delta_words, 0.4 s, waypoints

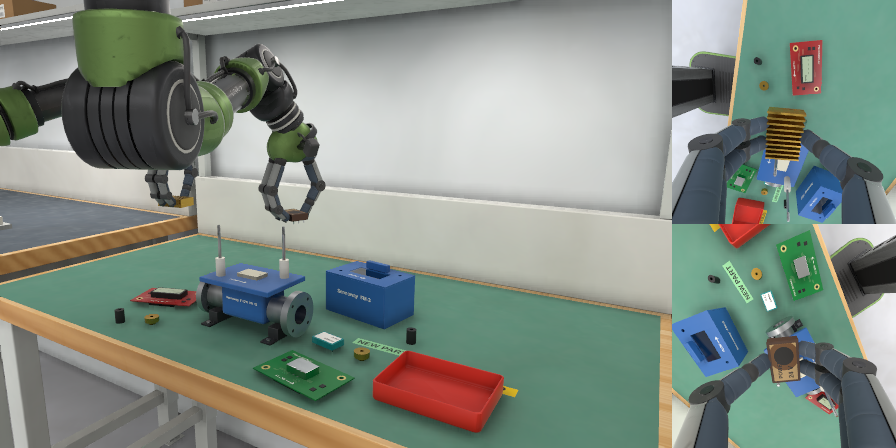R -74 161 873, -1 100 1, -83 0 -55, 27, tips 0 -22 145, 12 22 146, -12 22 147. L -316 156 995, 0 100 0, 38 0 93, 33, tips 0 26 145, 12 -24 146, -12 -24 146. Base. Camera 404, 0 21 98, 100 0 0

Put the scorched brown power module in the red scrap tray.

R right 98 down 60 near 83 cw 28 tipright 1 close 15t500514495i500489497m500488497 L right 0 close 15t500487496i500512497m500512497 B500500500
